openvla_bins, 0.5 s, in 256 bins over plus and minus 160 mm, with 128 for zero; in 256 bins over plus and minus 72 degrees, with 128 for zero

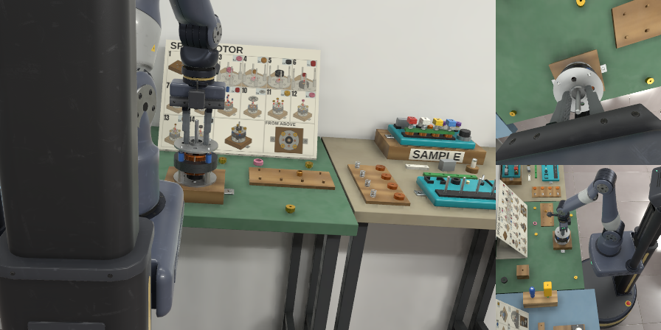R -109 -57 1071, -7 92 38, 100 6 4, 30. Base. Camera 491, 7 -92 -38

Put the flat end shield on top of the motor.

128 134 130 128 128 128 1 128 128 128
